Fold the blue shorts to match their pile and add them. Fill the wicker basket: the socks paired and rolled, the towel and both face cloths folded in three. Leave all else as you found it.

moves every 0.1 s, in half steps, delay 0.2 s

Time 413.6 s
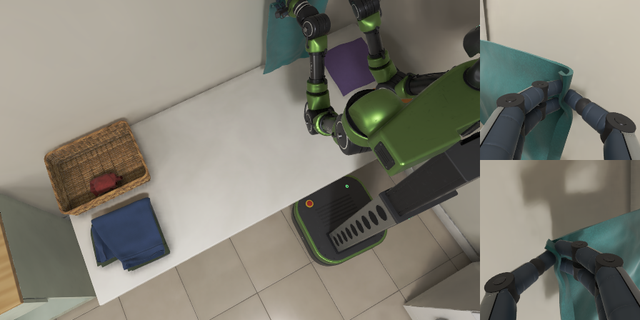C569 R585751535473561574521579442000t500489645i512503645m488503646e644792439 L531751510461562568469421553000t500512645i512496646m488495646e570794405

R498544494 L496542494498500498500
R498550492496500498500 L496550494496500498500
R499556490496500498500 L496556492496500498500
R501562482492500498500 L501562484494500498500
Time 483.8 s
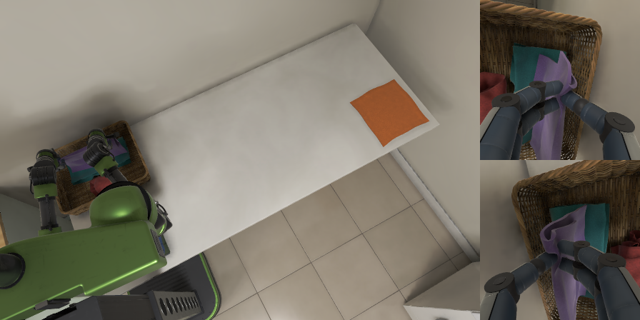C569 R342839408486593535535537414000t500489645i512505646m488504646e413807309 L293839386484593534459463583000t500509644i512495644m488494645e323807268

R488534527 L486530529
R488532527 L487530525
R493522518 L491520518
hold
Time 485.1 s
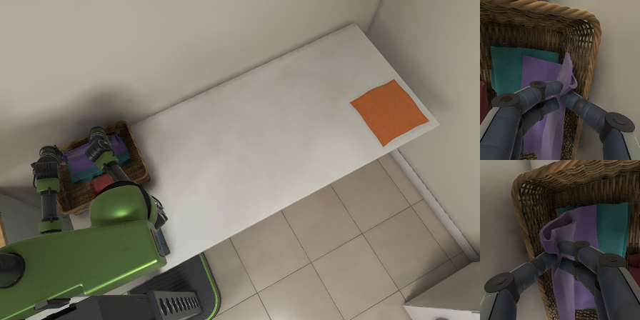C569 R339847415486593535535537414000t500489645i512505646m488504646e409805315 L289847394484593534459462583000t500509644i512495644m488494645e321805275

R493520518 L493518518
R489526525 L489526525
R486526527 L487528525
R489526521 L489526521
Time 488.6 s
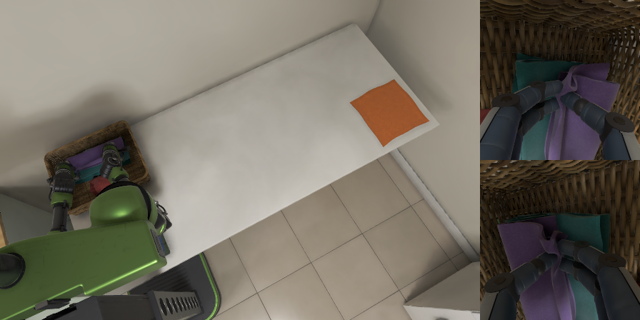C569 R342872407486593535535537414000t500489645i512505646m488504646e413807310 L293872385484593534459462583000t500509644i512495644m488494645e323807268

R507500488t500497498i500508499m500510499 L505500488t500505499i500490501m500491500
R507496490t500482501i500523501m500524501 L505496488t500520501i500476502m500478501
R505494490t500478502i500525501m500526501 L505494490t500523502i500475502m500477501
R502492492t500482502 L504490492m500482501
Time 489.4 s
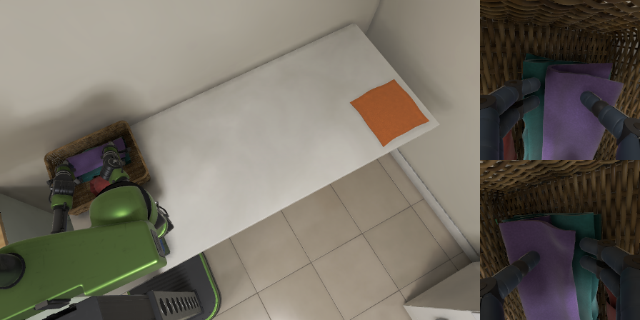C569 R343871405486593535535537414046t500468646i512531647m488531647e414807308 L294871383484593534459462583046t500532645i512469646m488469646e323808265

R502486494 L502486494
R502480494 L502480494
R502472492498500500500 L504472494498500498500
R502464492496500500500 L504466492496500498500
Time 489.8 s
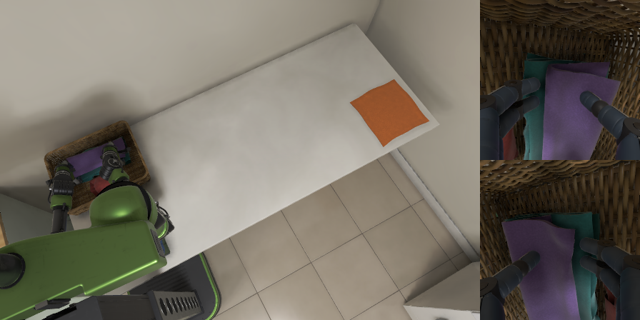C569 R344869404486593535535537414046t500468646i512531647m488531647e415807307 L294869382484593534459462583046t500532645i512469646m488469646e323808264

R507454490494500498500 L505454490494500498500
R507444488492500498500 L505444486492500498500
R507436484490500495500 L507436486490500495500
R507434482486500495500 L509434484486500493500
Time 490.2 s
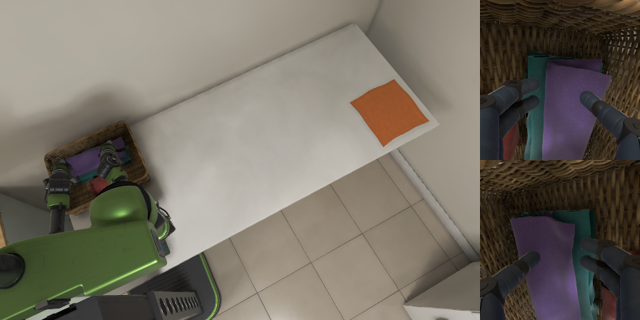C569 R344863403487594533535535413046t500468646i512531647m488531647e416808306 L295863381485594532459465584046t500532645i512469646m488469646e324808263

R507434482484500493500 L509432482486500493500
R507436482484500493500 L509434482486500493500
R507446484488500493500 L507444484488500493500
R507456486490500495500 L505456488490500495500
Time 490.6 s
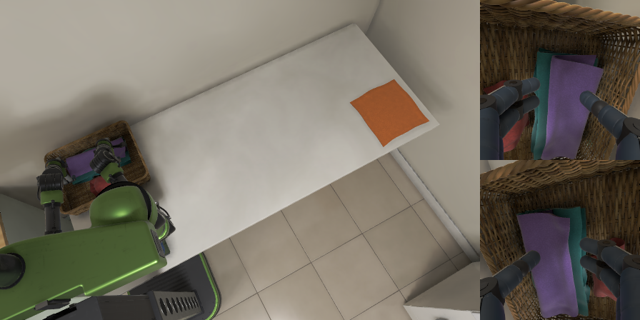C569 R345851400490596525536527411046t500468646i512531647m488531647e416808306 L296851378488596525458473586046t500532645i512469646m488469646e324808263

R504472492 L504474492492500498500
L502488494
hold
hold
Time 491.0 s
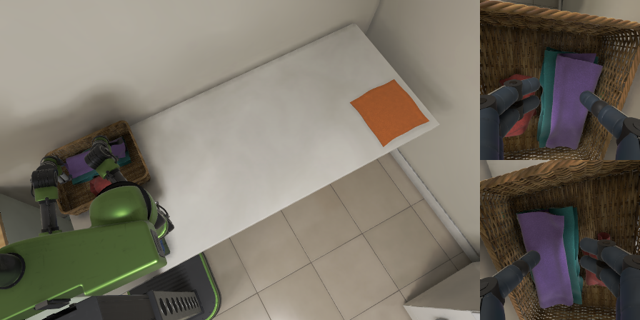C569 R346845398492598520536521409046t500468646i512531647m488531647e415807307 L297845376491598519457479588046t500532645i512469646m488469646e323808265

hold
B500499500
B500497500
B499494500
B498490500
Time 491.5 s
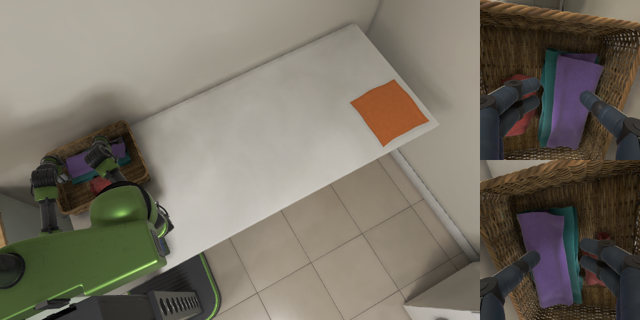C569 R347844398492598520536521409046t500468646i512531647m488531647e415807308 L297845376491598519457479588046t500532645i512469646m488469646e323808266

B498486500
B497482500
B497479500
L504498500 B496476500
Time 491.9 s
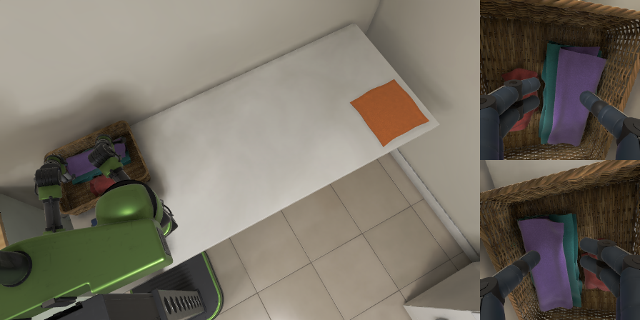C569 R351844399493598520537521409046t500468646i512531647m488531647e418807309 L302845377491598519457479588046t500532645i512469646m488469646e327808267

B496473500
B495470501
B495466501
B494463500
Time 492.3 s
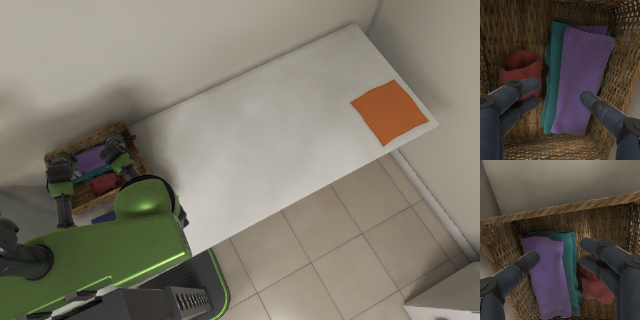C569 R362844402492598520537521409046t500468646i512531647m488531647e428807311 L313845380491598519457479588046t500532645i512469646m488469646e337808269

B494460500
B494457500
B493454500
B492452500
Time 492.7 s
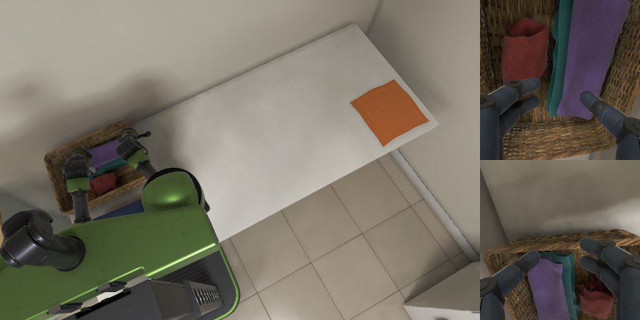C569 R378844406492598520537521409046t500468646i512531647m488531647e444807316 L328844384491598519457479588046t500532645i512469646m488469646e352808274

B492450501
B492447501
B492444500
B491441500
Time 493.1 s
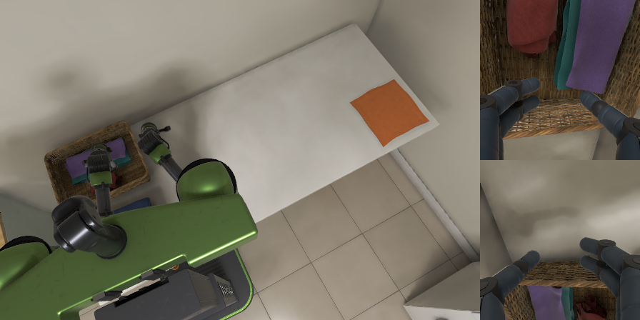C569 R398844412492598520537521409046t500468646i512531647m488531647e464807321 L349844390491598519457479588046t500532645i512469646m488469646e373808279

B491439501
B490438501
B490436500
B490434500
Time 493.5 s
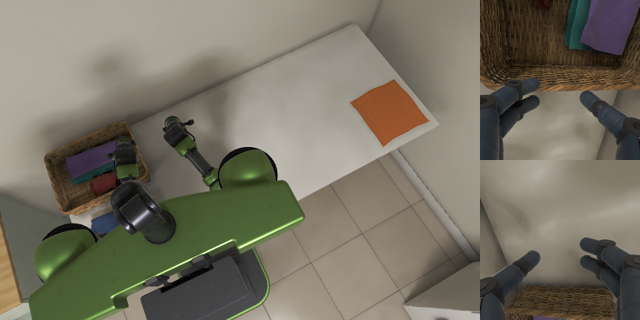C569 R423844419492598520537521409046t500468646i512531647m488531647e488807328 L374845397491598519456479588046t500532645i512469646m488469646e397808286

B490433501
B490431501
B489430500
B489429500
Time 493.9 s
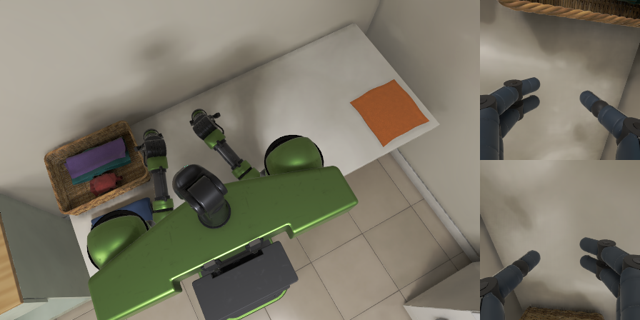C569 R451844427492598520537521410046t500468646i512531647m488531647e516807336 L402844405490598519456479587046t500532645i512469646m488469646e425808294

B489428501
B489427501
B488426500
B488426500
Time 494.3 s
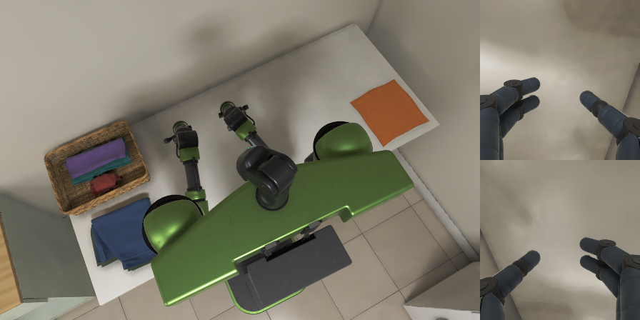C569 R481844436492598520537521410046t500468646i512531647m488531647e546807345 L432844413490598519456479587046t500532645i512469646m488469646e455808302

B489426501
B489425501
B489425501
B489426500
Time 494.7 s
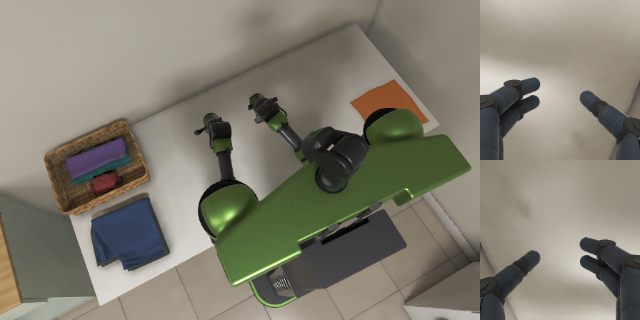C569 R512844445492598520537521410046t500468646i512531647m488531647e577807354 L463844422490598519456479587046t500532645i512469646m488469646e486808311

B489426500
B488427501
B489427501
B489428500
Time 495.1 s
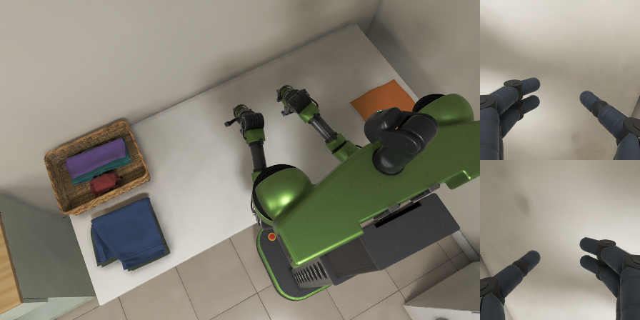C569 R543844454492598519537521410046t500468646i512531647m488531647e608807363 L494845431490598518456479587046t500532645i512469646m488469646e518808320

B489429500
B489431501
B490432501
B490433500
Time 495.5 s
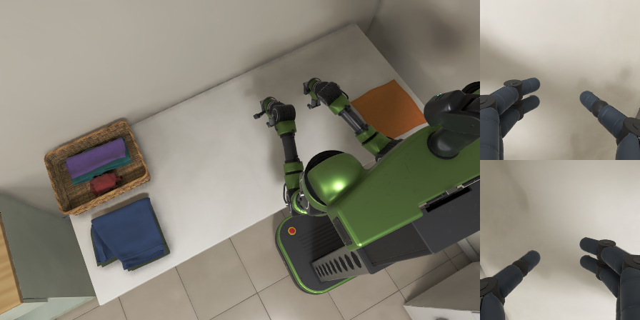C569 R573844462492598519538521410046t500468646i512531647m488531647e639807372 L525844440490598518456479587046t500532645i512469646m488469646e548808329

B490435500
B490437501
B491439501
B491441500
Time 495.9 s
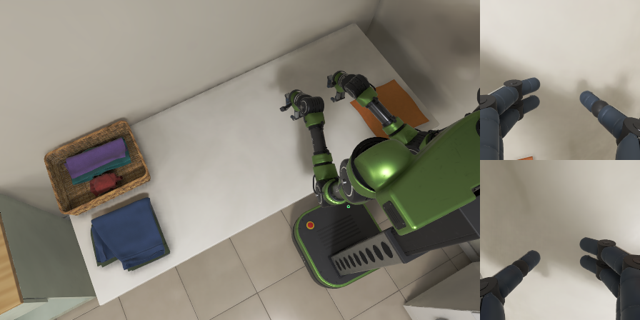C569 R601844471492598519538521410046t500468646i512531647m488531647e667807380 L552844448490598518456479587046t500532645i512469646m488469646e576808337

B491443500
B491445501
B492447501
B493450500
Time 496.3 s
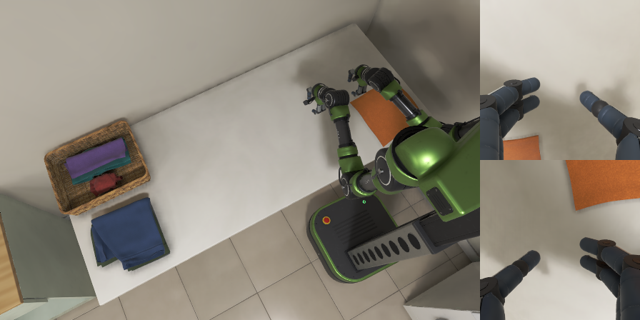C569 R626844478492598519538521410046t500468646i512531647m488531647e692807388 L577844455490598518455479587046t500532645i512469646m488469646e601808344

B493453500
B493456500
B494459500
B494462501
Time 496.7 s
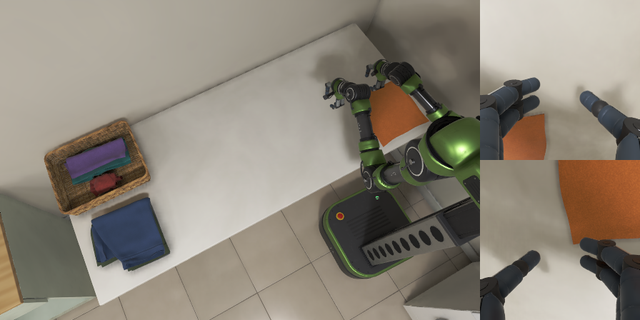C569 R646844484492598519538521410046t500468646i512531647m488531647e713807394 L597844461490598518455479587046t500532645i512469646m488469646e623808351

B494465501
B495468500
B496471500
B496474500
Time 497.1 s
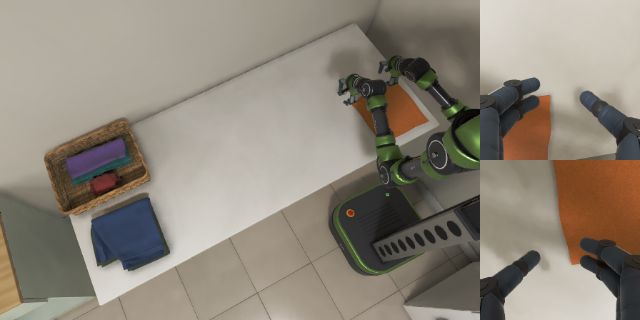C569 R662844488492598519538521410046t500468646i512531647m488531647e729807399 L613844466490598518455479587046t500532645i512469646m488469646e639808355

B496478500
B497481500
R498498496 B498484500
B498488500
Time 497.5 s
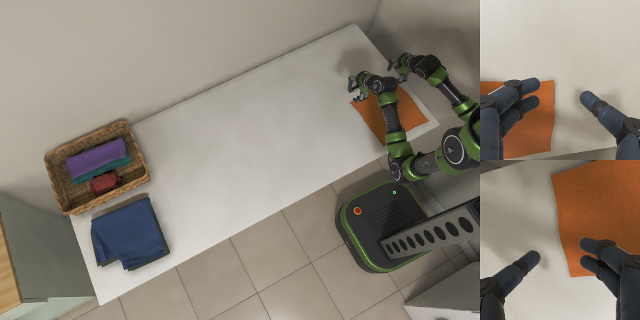C569 R672845492492598519538521410046t500468646i512531647m488531647e741807402 L623844469490598518455479587046t500532645i512469646m488469646e650808359

B499492500
B499495500
hold
hold
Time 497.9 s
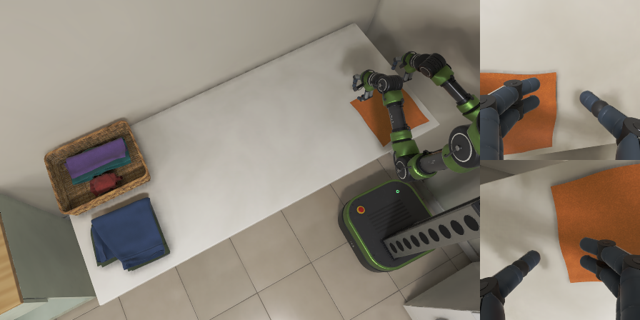C569 R677844493492598519538521410046t500468646i512531647m488531647e746807404 L628844470490598518455479587046t500532645i512469646m488469646e655808360

R508500494 L508500494
R520502493 L521500491500498500500
R536504492498498500500 L539502488498498500500
R551506489496498498500 L551506483496496498500
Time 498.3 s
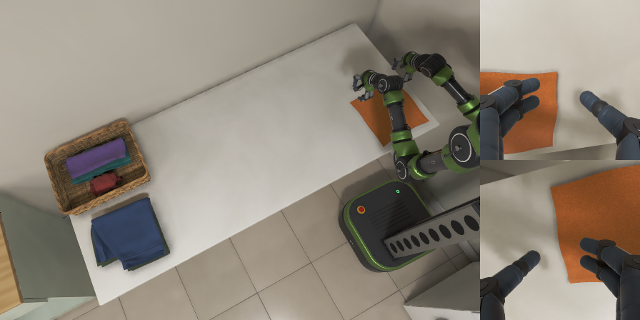C569 R677845492492598519538521410046t500468646i512531647m488531647e747807404 L629845470490598518455479587046t500532645i512469646m488469646e656808360

R563512483494498498500 L561512479496496498500
R567516480494498498500 L568516474496496496500
R566520474494498498500 L568518470496496498500
R560524471496498498500 L564522465494496498500
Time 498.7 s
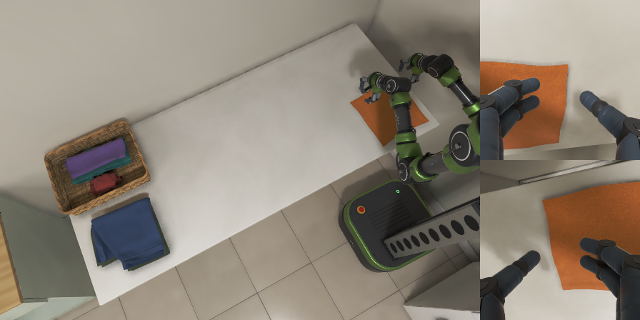C569 R686846490493598517539518410046t500468646i512531647m488531647e751808400 L638846467491598516453481586046t500532645i512469646m488469646e657808358

R552526467496498498500 L554526463494494496500
R544530462494498498500 L546528460494494496500
R536532456492498496500 L539532454494496496500
R531536452490500495500 L533534450492498496500
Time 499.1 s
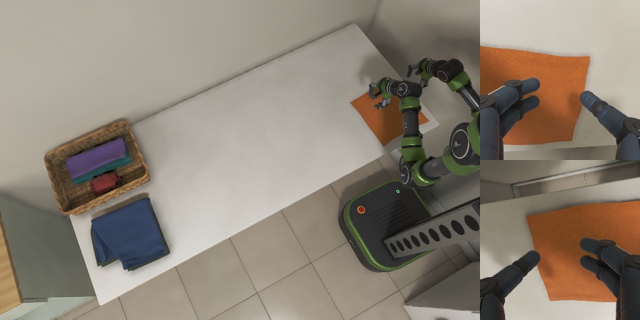C569 R697851485494599514541515410046t500468646i512531647m488531647e757809393 L648850461492599513450485585046t500532645i512469646m488469646e659808354

R529540448490500495500 L531540446490498493500
R527544445490502495500 L529546444490498493500
R525550447490502495500 L527552445490498493500
R523554453490502495500 L523554451490498493500
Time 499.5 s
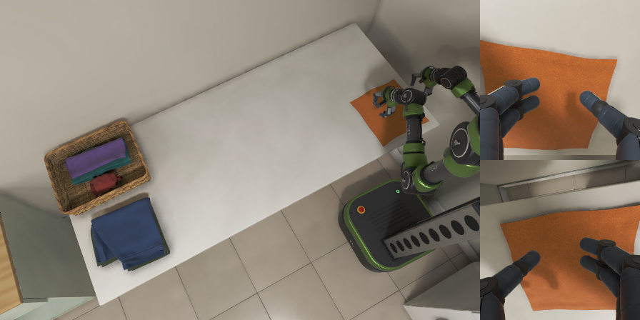C569 R702858477496600508541509409046t500468646i512531647m488531647e761809387 L655857452495600508448490585046t500532645i512469646m488469646e659809348

R520558461490502495500 L518558461490500493500
R516558471492500496500 L516560469490500493500
R511556481492500496500 L511558479
R507550486494500498500 L507552484494500498500
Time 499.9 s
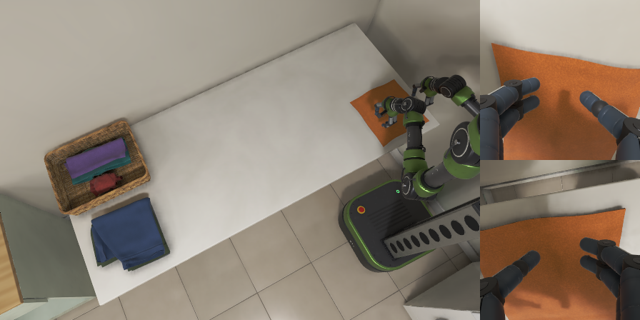C569 R706867469499600502540503409046t500468646i512531647m488531647e765808382 L659867444499600502447497585046t500532645i512469646m488469646e658809342

R502540492 L505542490496500498500
R502532492498500500500 L502534494
R502526496 L502528496
R502524498 L500524498
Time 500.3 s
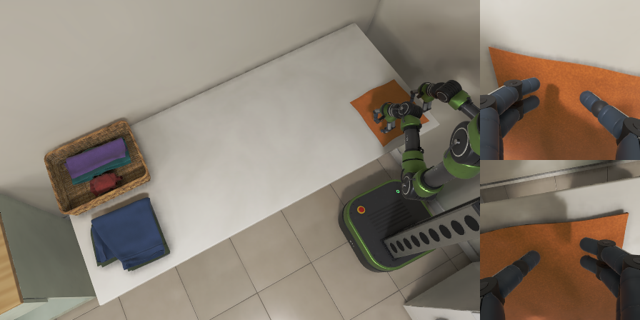C569 R707876467501600499540499409046t500468646i512531647m488531647e765808382 L660876442500600499447501585046t500532645i512469646m488469646e658809342

R500522498 L500520498
R500516498 L500516498
R500512498 L500512498
L500508498
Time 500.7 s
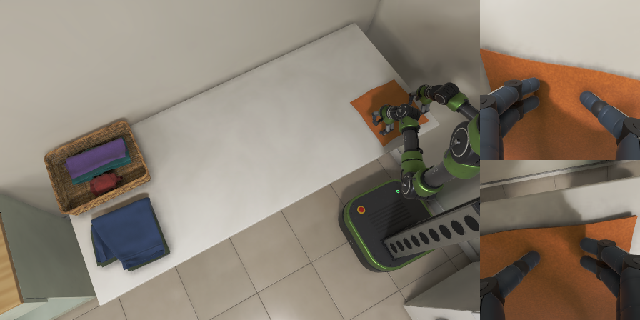C569 R708881467501600499540498409046t500468646i512531647m488531647e765808383 L660881441501600499447502585046t500532645i512469646m488469646e658809343

R500504498
Li500501500m500501500
Rt500500499i500499500
hold
